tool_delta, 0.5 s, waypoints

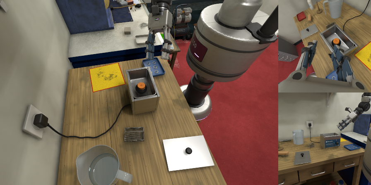R 74 381 458, -7 68 -73, -82 38 43, 56. Camera 595, 0 82 57, 100 0 0

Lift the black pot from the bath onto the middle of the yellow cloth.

R475492523477470524500
